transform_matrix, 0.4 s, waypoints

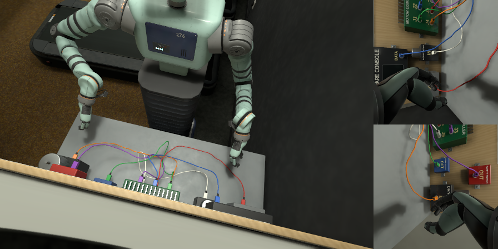R 362 -336 142, 23 -53 -82, 91 41 0, 25, tips 13 20 104, 20 58 105, 6 58 105. L 360 391 143, 23 53 -82, -91 41 1, 25, tips 13 -21 104, 20 -59 106, 5 -59 105. Base. Camera 625 134 960, -42 -1 -91, -21 97 9
right matrix: -0.333 0.914 0.233 0.362 0.746 0.407 -0.527 -0.336 -0.577 -0.001 -0.817 0.142; gripper: 0.025; thumb: 0.013 0.020 0.104; index: 0.020 0.058 0.105; middle: 0.006 0.058 0.105
left matrix: -0.336 -0.913 0.232 0.360 -0.743 0.408 0.530 0.391 -0.579 0.006 -0.815 0.143; gripper: 0.025; thumb: 0.013 -0.021 0.104; index: 0.020 -0.059 0.106; middle: 0.005 -0.059 0.105
base: 0.000 0.000 0.000

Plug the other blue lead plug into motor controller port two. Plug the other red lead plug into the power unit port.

done
